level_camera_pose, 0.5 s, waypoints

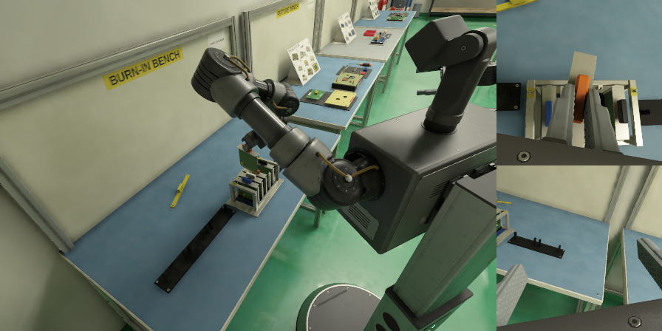R 676 435 1036, -90 21 38, 27 -42 87, 110. L -39 569 824, -45 78 43, 70 0 72, 11. Base. Camera 842, -4 63 78, 100 6 0
R669609509410521538527458587110 L490642456455578543570500572011 B500500500

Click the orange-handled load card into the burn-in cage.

R669608509410521538526458587110 L501650469448578533553500585000
